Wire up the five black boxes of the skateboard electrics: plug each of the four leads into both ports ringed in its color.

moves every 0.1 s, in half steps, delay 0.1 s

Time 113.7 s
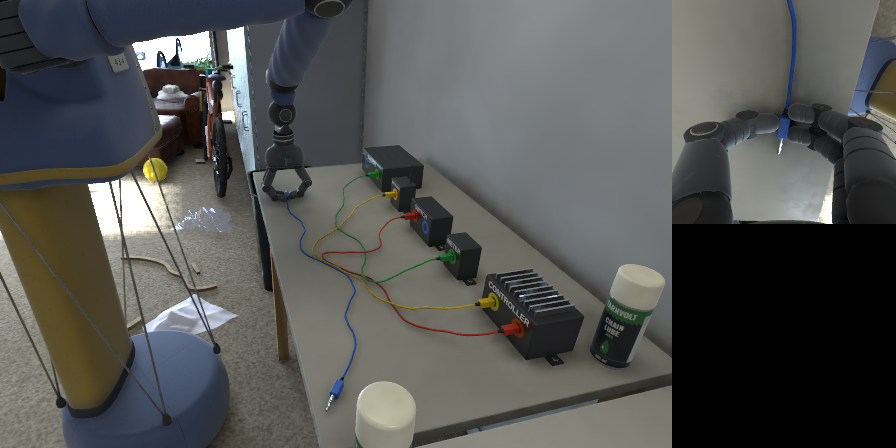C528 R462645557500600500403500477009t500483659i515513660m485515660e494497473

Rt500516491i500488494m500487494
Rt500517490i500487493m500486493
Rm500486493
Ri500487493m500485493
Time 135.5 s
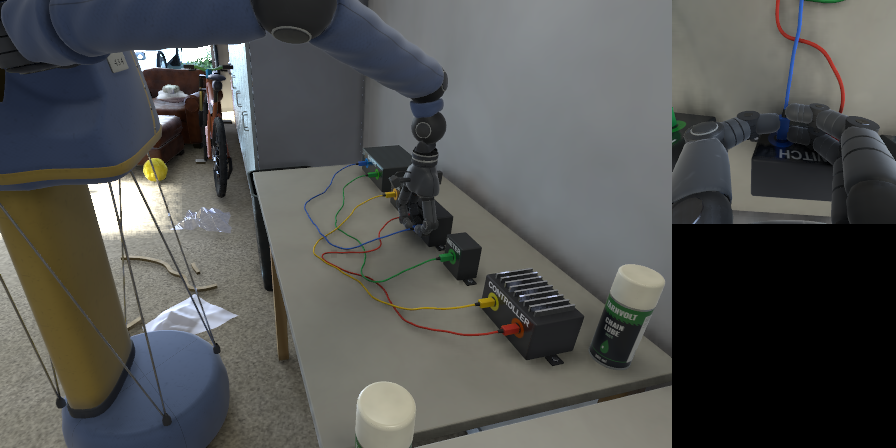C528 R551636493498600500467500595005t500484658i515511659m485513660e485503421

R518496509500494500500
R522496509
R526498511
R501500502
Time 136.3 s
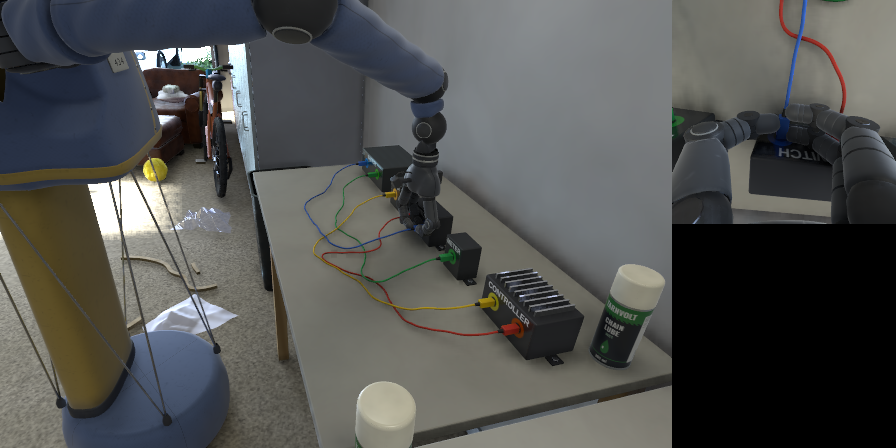C528 R551636493498600500465499594005t500484658i515511658m485513660e485503421

hold
R497496504
R495496503
hold
hold
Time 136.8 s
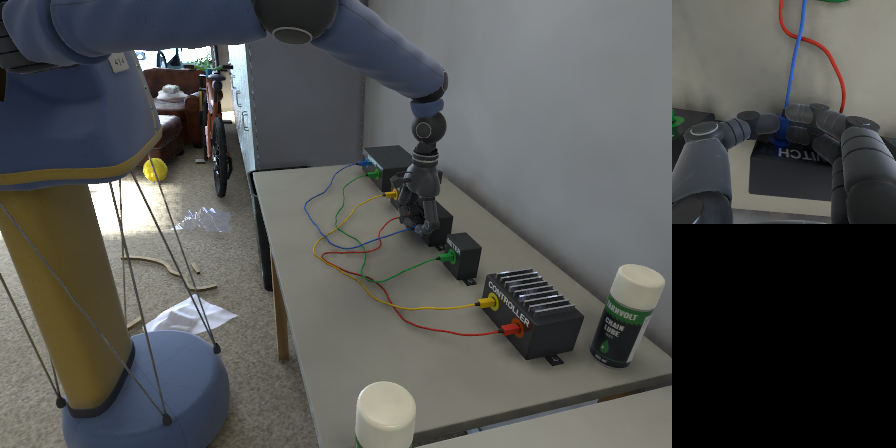C528 R551636493498600500465499594005t500484658i515511658m485513660e485503420

R499496503
R502496504
hold
hold
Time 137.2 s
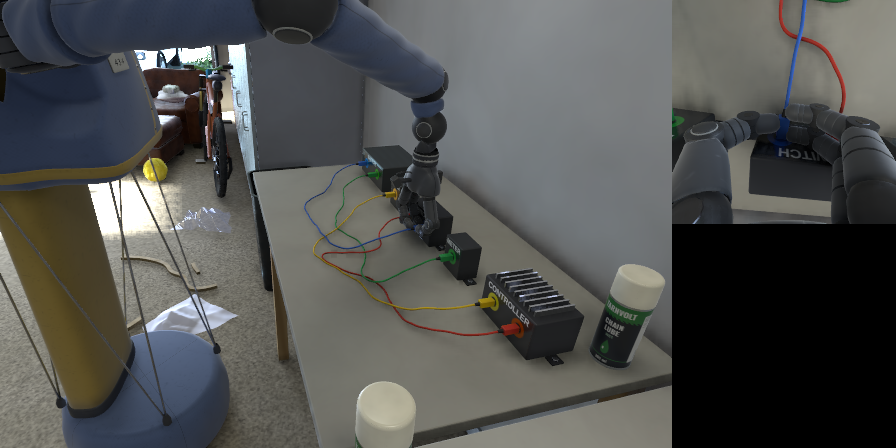C528 R551636493498600500465499594005t500484658i515511658m485513660e485503421

R502498504t500515491i500489495m500487493
Rt500511494i500492497m500490495
R494496501t500508496i500495498m500493497
R487496500t500506497i500496499m500494498
R486498498t500505498i500497499m500495498
Rt500504498i500498499m500496498
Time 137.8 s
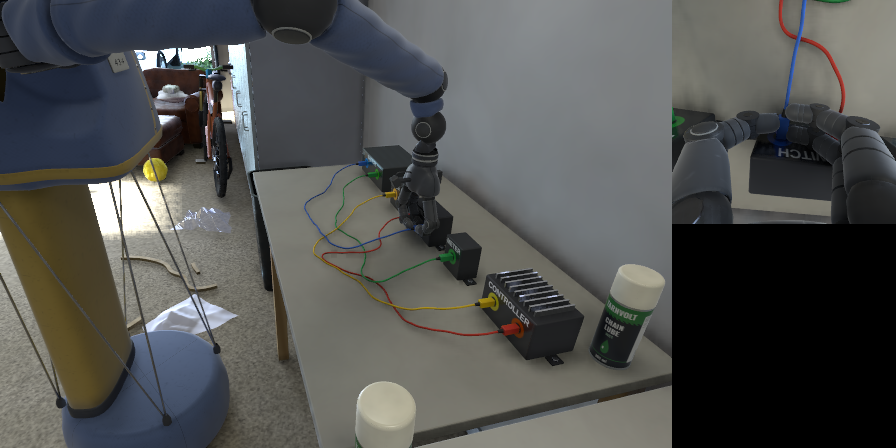C528 R551636493498600500465499594006t500483659i515511659m485513661e485503420

Ri500499500
Rt500503499m500497499
Rt500505498i500498500m500496498
Rt500510495i500494497m500492496
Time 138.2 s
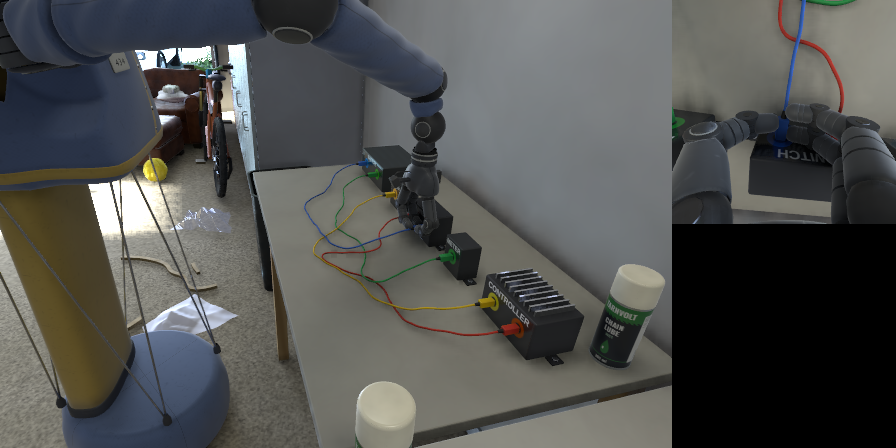C528 R550636493498600500465499594007t500483659i515511659m485513661e485503420

Rt500516490i500489494m500487492
R496500502t500519488i500487492m500484490
R502498504m500484491
R506498504i500487493
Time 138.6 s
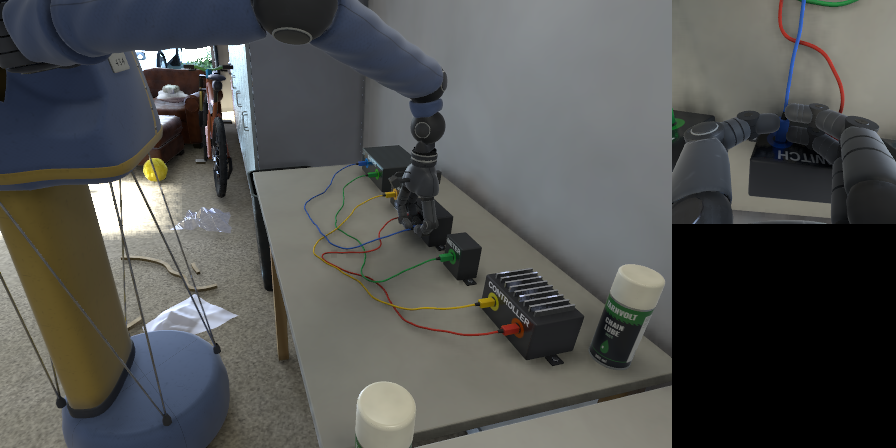C528 R550636492498600500465499594004t500484658i515510659m485513660e485503420

R510498506
R514498506
R518498509
R522496509
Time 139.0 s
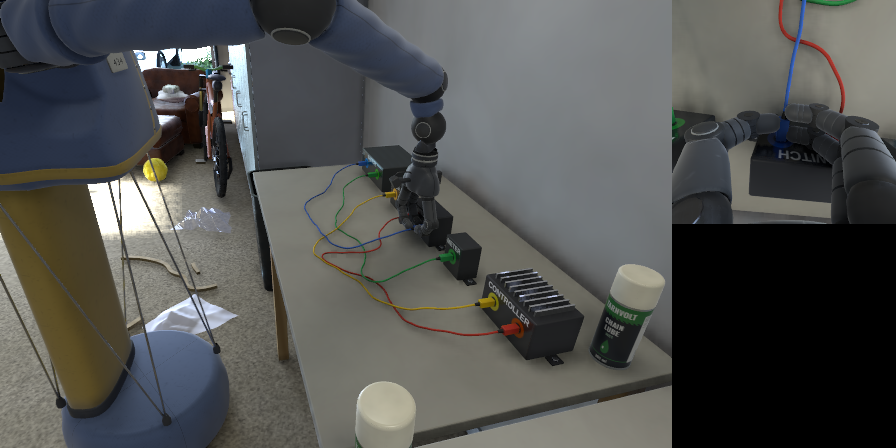C528 R550636492498600500465499594004t500485658i515510659m485513660e485504421

R525496510
R501500502500500500500
R499498503
hold
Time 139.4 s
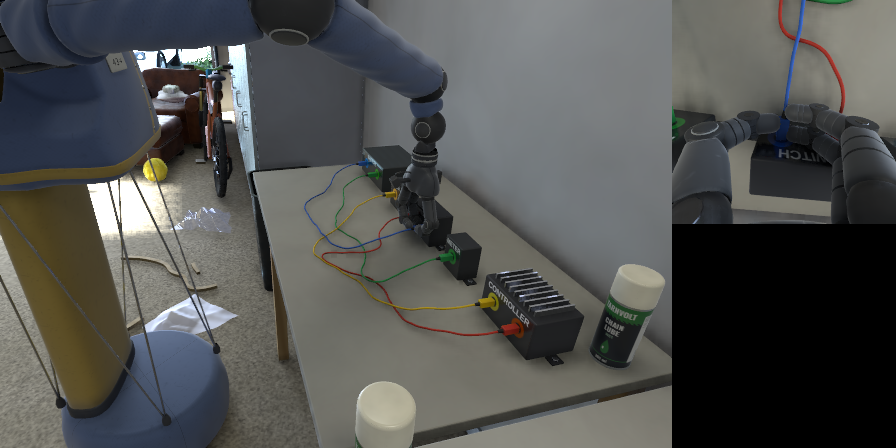C528 R551636493498600500465499594004t500485658i515510658m485513660e485504421

hold
hold
hold
R500498504499500498500
R497498504
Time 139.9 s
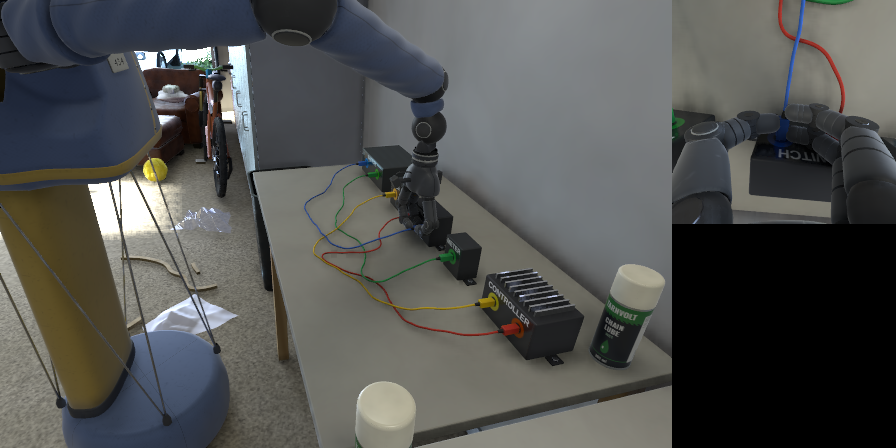C528 R551636493498600500465499594004t500485658i515510658m485513660e485504420

R495498503
R494498501
hold
hold
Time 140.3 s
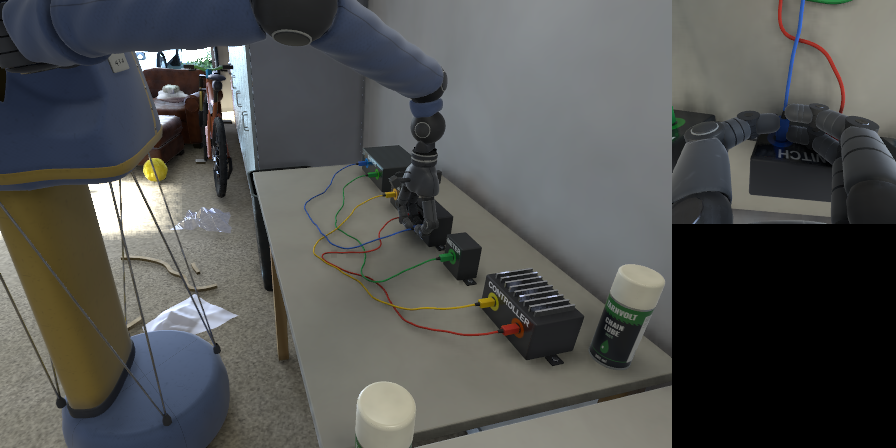C528 R551636493498600500465500594004t500485658i515510658m485513660e485504420

R497498504
R503498505
hold
hold
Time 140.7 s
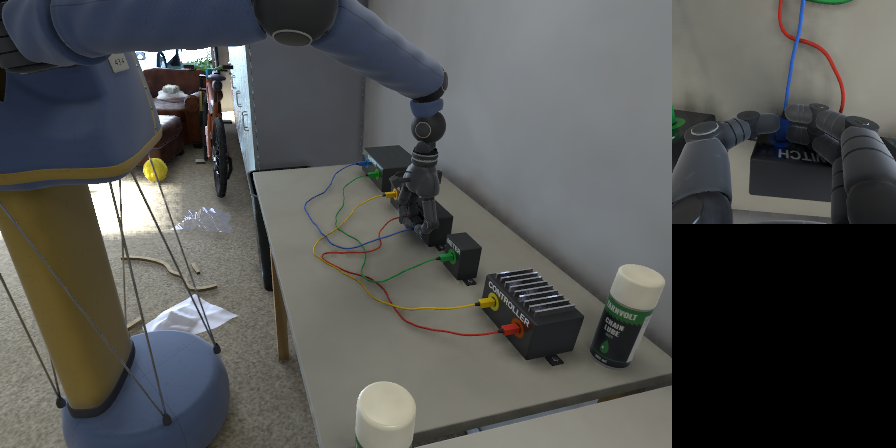C528 R551636493498600500466500594004t500485658i515510658m485513660e485504420

hold
R505498504t500510493i500495496m500492494
Rt500496498i500509500m500506498
R502498504t500485500i500514501m500516499
R500496500t500483501i500517502m500516500
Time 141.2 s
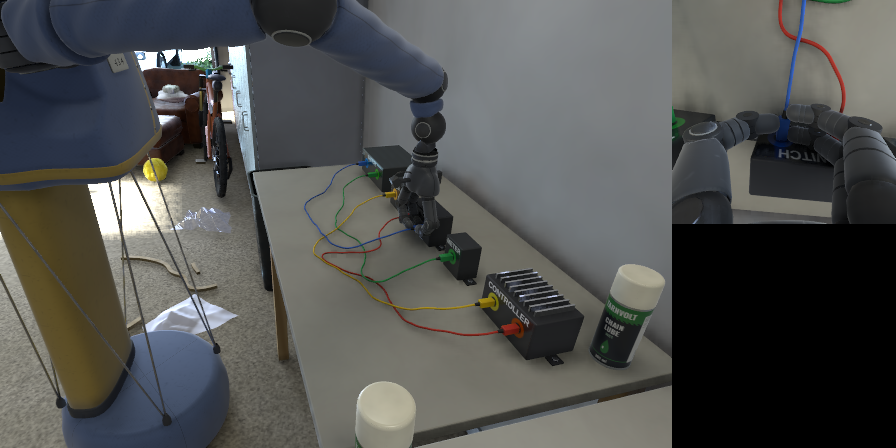C528 R551636493498600500465500594015t500480657i515517658m485518659e485504421

R494494496i500515502m500517501
R490490498t500495501i500508501m500514502
R487482502m500512501
R479466504501498497500m500510502
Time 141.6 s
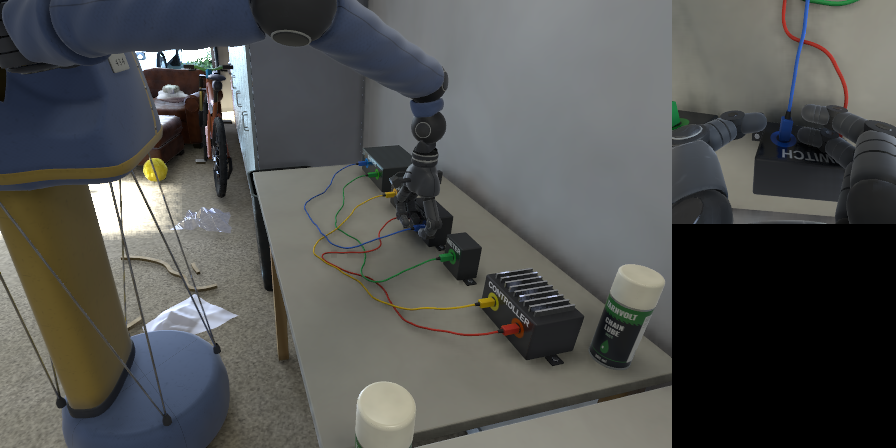C528 R550635491498600500466500594040t500468659i515530660m485530659e484503419

R468450498m500503501
R453432491m500496500e477458464
R441420485m500494500
R440418483500500500500
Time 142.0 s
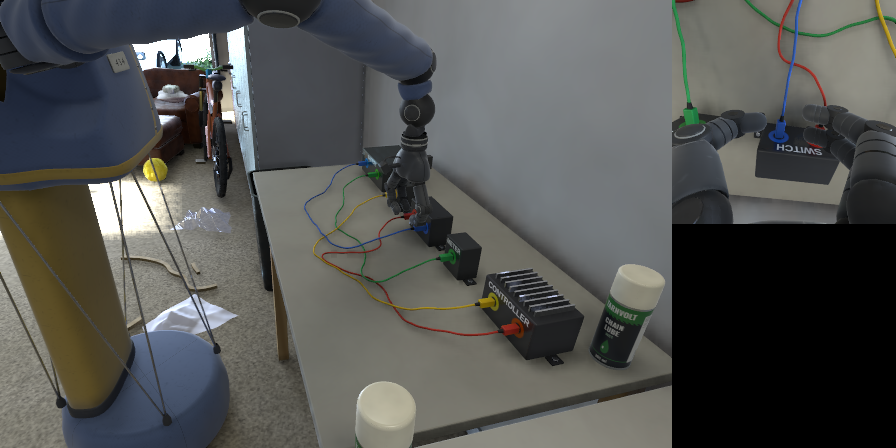C528 R541622490500600500465500594041t500468659i515530660m485533660e479494410

R445428485
R459446490
R473466496
R486484498
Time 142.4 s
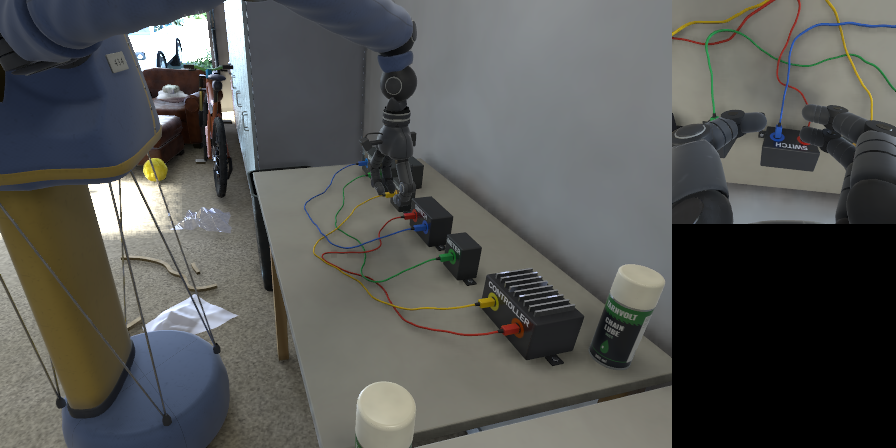C528 R533611488501600501465500594040t500468659i515530660m485531660e474489404

R494494501
hold
hold
hold
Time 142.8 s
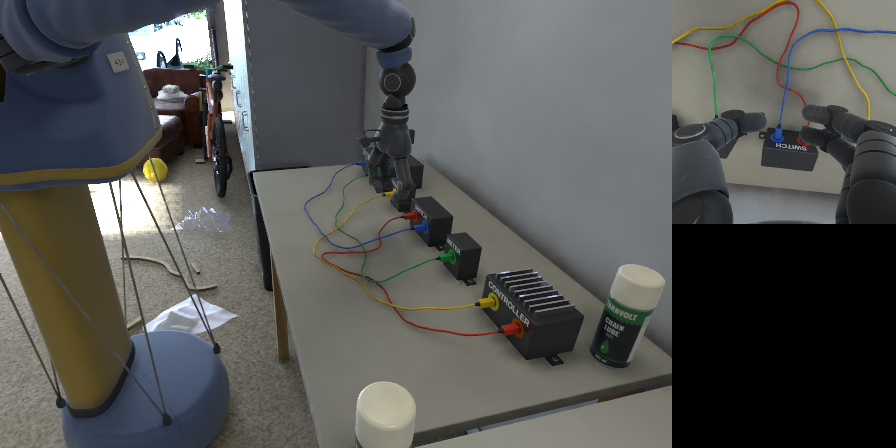C528 R532610487500600500465500594040t500468659i515530660m485531660e473488403

hold
hold
hold
hold
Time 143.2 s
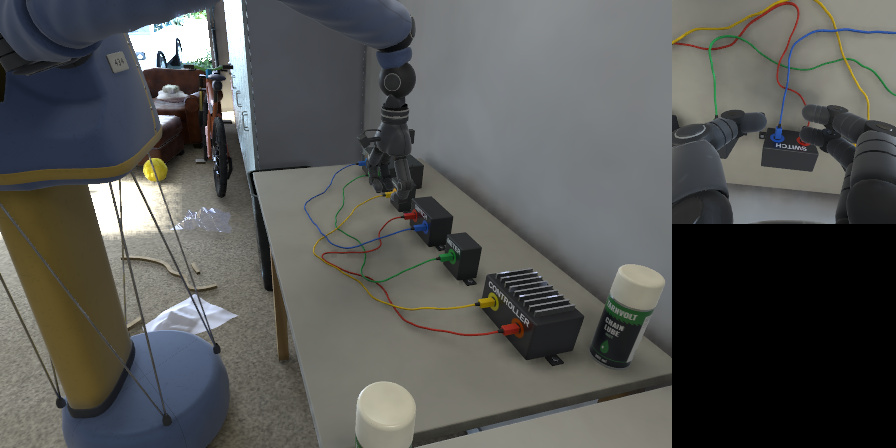C528 R532610487500600500465500594040t500468659i515530660m485531660e473488403

hold
hold
hold
hold
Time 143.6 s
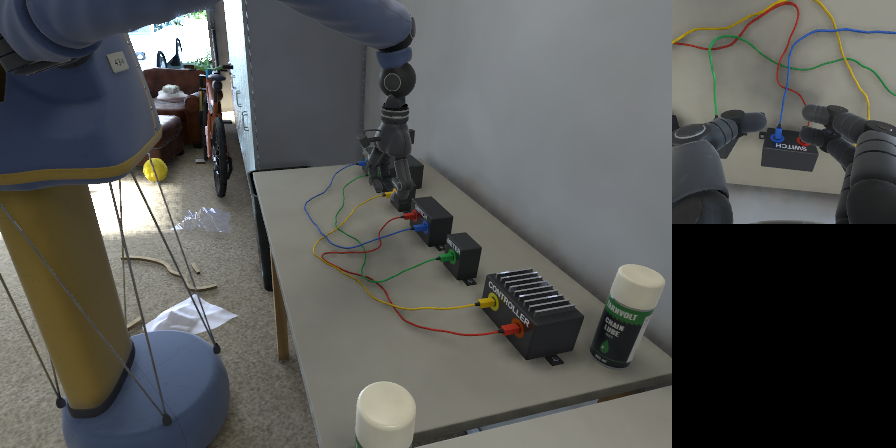C528 R532610487500600500465500594040t500468659i515530660m485531660e473488403

done
